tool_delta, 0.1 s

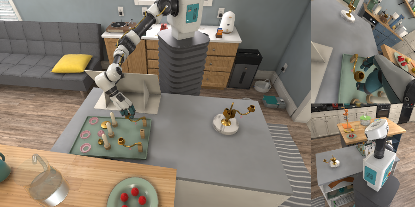R -174 698 681, 0 100 1, 82 0 -57, 43, tips 15 18 124, 24 76 126, 6 76 125, -10 41 66, -21 40 59. Base. Camera 798, -2 68 74, 100 3 0

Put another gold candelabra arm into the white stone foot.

R499500505500499500500t500500500i500500500m500500500r500500500l500500499 B500500500
